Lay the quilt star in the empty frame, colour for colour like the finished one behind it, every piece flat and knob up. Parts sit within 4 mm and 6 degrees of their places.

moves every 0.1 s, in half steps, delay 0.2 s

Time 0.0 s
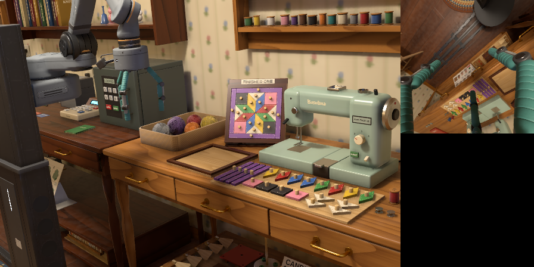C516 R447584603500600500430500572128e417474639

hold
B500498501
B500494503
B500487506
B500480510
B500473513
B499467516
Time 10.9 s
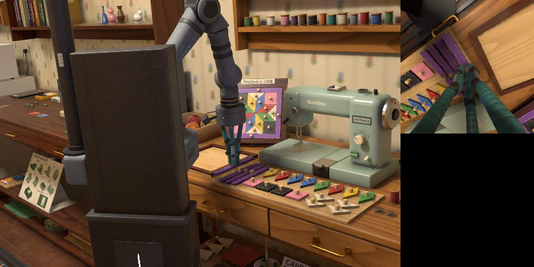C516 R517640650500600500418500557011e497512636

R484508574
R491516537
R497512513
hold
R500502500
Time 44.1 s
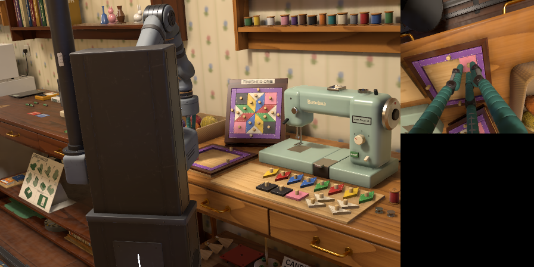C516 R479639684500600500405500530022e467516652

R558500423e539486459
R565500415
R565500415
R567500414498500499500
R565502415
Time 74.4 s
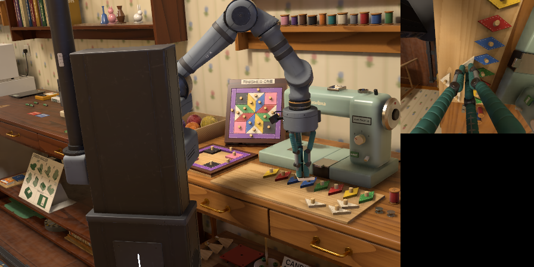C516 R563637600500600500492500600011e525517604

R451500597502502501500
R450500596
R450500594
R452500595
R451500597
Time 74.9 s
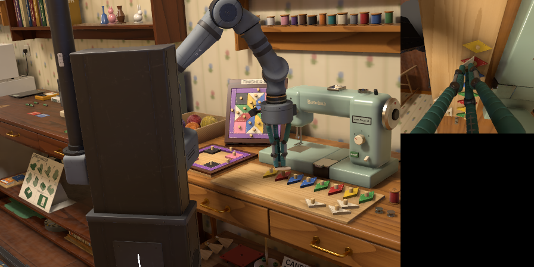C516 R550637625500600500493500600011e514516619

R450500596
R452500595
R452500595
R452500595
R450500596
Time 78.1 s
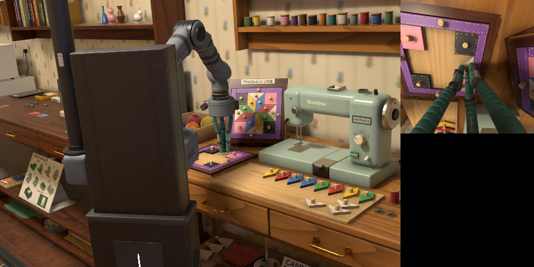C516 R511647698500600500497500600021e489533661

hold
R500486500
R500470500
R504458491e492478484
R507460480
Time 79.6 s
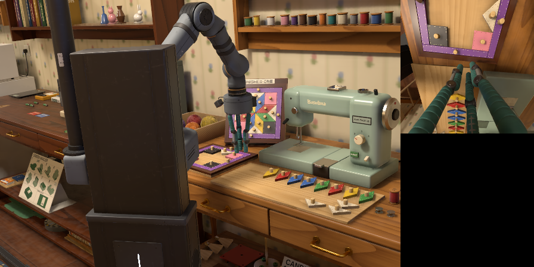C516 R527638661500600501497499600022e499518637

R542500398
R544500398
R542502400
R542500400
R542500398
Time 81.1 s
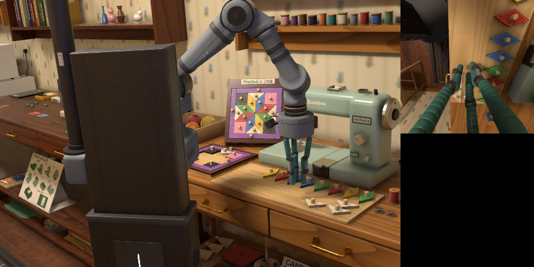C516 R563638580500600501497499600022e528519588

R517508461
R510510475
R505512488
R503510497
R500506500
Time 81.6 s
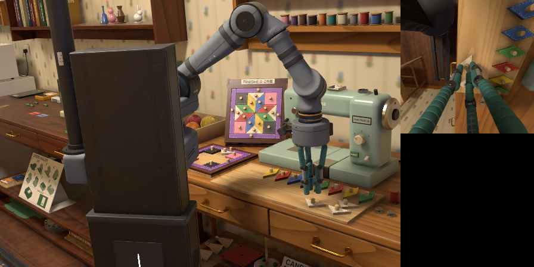C516 R568640568500600500497500600022e533522582

hold
hold
hold
R500512500
R500524500
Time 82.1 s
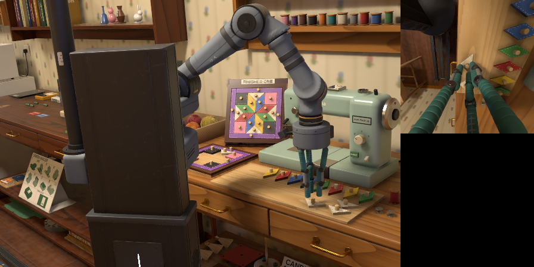C516 R568641568500600500497500600022e533522582

R500528500
R502522499500500500486
R500512500
R500506500
hold
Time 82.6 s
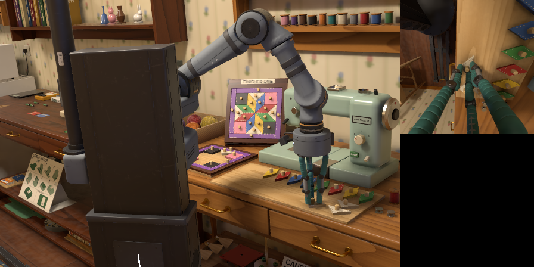C516 R568647568500600500497500600017e535526581

hold
hold
hold
R500486500500500500490
R498472501
R494460508500496500500
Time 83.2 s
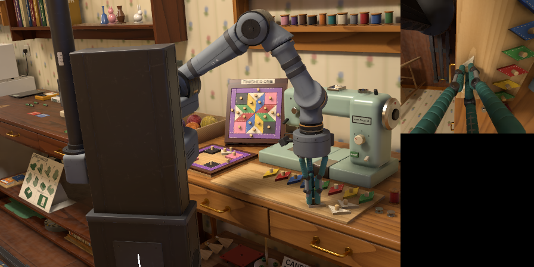C516 R568647568500600500497500600011e535525581

R488458518500490500500
R478468535500480500500
R470482551501474502500
R457492573501472502500
R448498588501472502500
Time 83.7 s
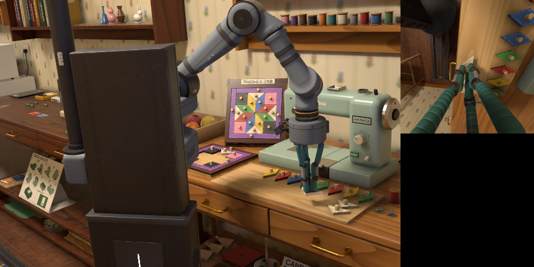C516 R565638573501600500486500599011e528518587

R444500593500472500500
R442500594500472500500
R442500596501472502500
R444500595501472502500
R444500593501472502500
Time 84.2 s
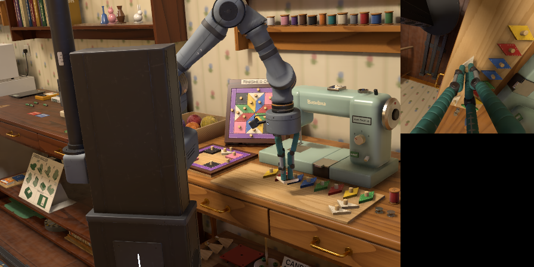C516 R550637597501600500461500592011e517513602

R442500594500472500500
R442500596502472499500
R442500596502472501500
R442500596501472502500
R444500593501470502500
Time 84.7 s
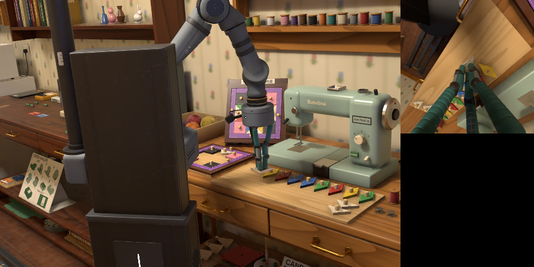C516 R534637622500600500438500578011e505511618

R444500593502472501500
R444500595502472499500
R442500596502472499500
R442500594502472501500
R444500593502472501500
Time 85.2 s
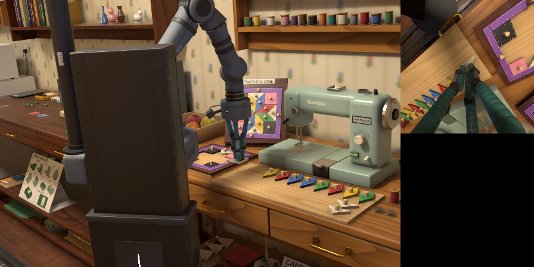C516 R518637648500600499419501559011e492512634

R444500595502472501500
R442500594502472499500
R442500594502470499500
R444498595502470501500
R446500593502472501500
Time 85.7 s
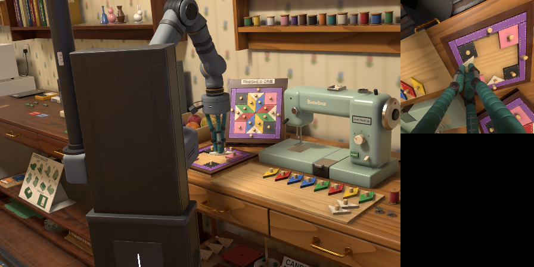C516 R502637673500600499407501536011e480515647

R451500583502472501500
R458500571502472501500
R469504556502474501500
R479510539502478499500
R488516524502486499500
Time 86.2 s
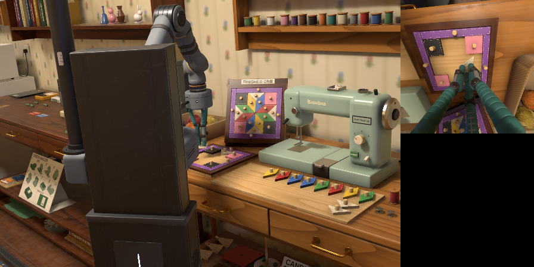C516 R489637695500600500400500509011e473521658

R495516512500492500500
R499512504
hold
R500502500
hold
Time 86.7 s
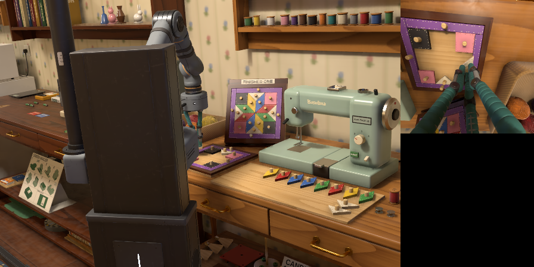C516 R486641699500600499400500500011e472524661

hold
hold
R502512499
R502524499
R500526500502502499500
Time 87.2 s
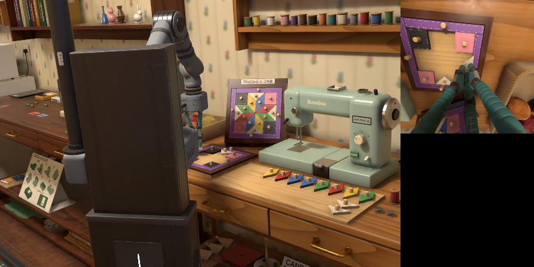C516 R486642699500600499400500500011e472525661

R500522500
R499516498
R500512500500500500511
R500508500
hold
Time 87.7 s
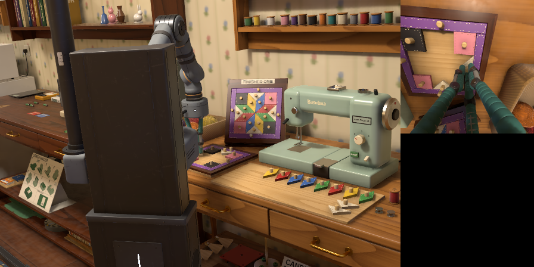C516 R486647699500600500400500501011e473528663

hold
hold
hold
R500484500
R500470500
R504460493500504500500
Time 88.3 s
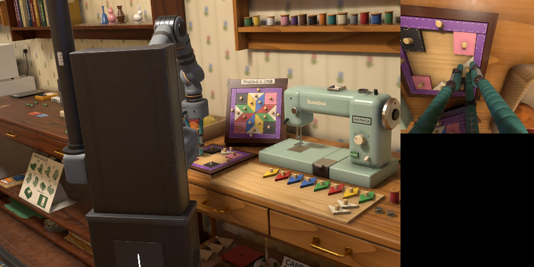C516 R486647699500600500400500501022e473527663

R512460482498510501500e500476475
R526472466498516501500e508478469
R538488449500522500500
R552498429500526500500
R562500414498526501500
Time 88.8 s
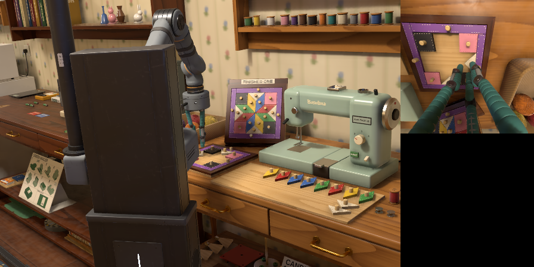C516 R490638694500600500400500510022e474521656

R567500408498526501500
R567500408500526500500
R567500408500526500500
R567500408498526501500
R569500408498526501500
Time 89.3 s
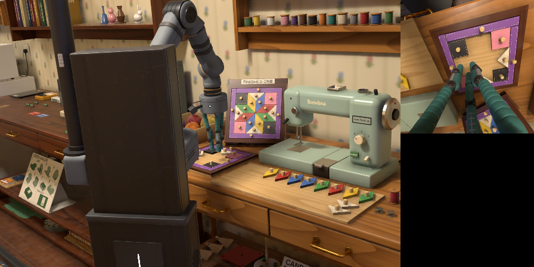C516 R507638671500600501406500534022e487515643

R569500410498526499500
R567500408498526499500
R567500408498524501500
R567500408498524501500
R567500408498526501500
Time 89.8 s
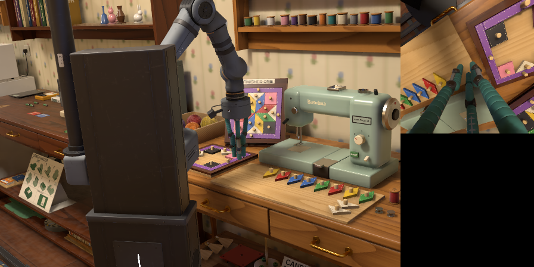C516 R526638646500600501417500555022e502513629

R567500408498526499500
R567500408498526499500
R567500408500526500500e545510443
R568500410500524500500
R567500408498524499500
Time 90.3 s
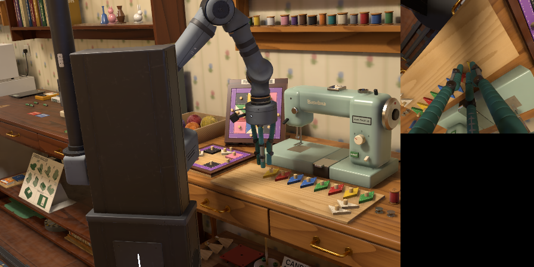C516 R545638622500600500432500574022e516514614

R567502408498526499500
R568500410500526500500
R568500410500526500500
R567500408498526499500
R567500408498526499500
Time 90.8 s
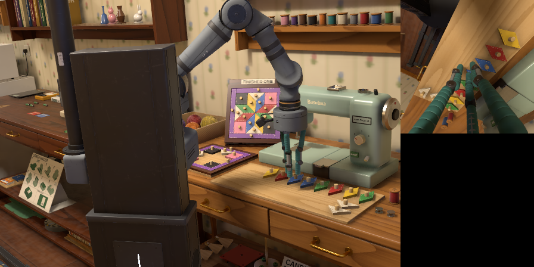C516 R563638597499600501452499588022e529518599

R566500411499524498500
R566500411499524498500
R559500418499526498500
R550500431499526498500
R538504449499522498500
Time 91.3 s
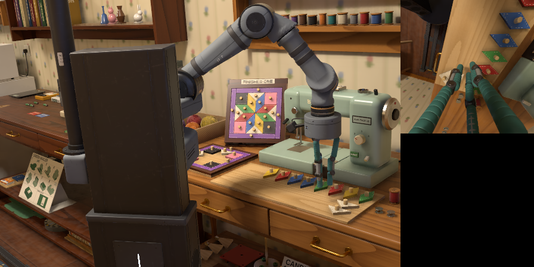C516 R581638573499600500474500597022e542524583

R528508464499520498500
R517512479499514498500
R508514490499506498500
R503510497499502498500
R501506498
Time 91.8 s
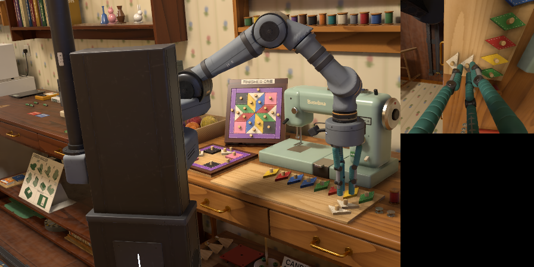C516 R589640562500600500491500600022e547529577

hold
hold
hold
R499512502
R499524502
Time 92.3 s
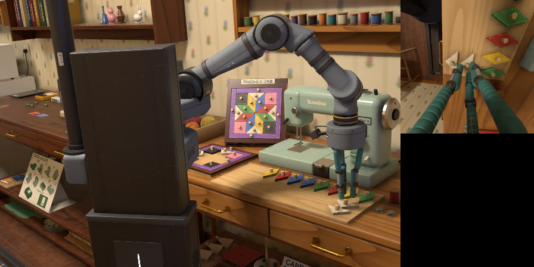C516 R590641562500600500492500600022e547530577

R500526500
R502522499500500500486
R500514500
R500506500
R500502500
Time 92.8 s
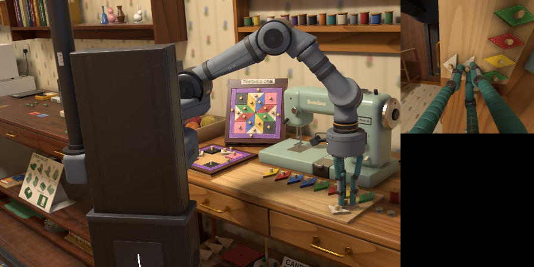C516 R590647562500600500492500600016e549533576

hold
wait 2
R500502500500500500490
hold
hold
R500486500
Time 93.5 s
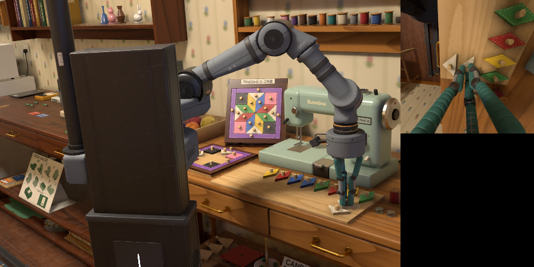C516 R590647562500600500492500600011e549533576

R499472502
R494460508500506500500
R488458516500514500500
R479466530500522500500
R467478548501528502500
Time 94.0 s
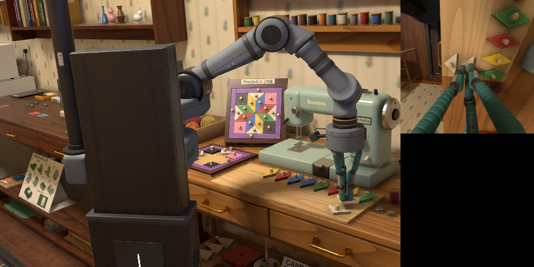C516 R589641563501600500495500600011e545528578

R456490567501530502500
R445498581501532502500
R438500586500532500500
R438500586500532500500
R440500586501532502500
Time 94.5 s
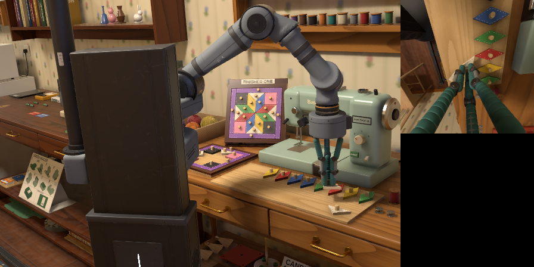C516 R577637579500600500522500598011e534521591

R440500588501530502500
R440500586501530502500
R440500586501532502500
R440500586501532502500e448494553
R440500588501532502500
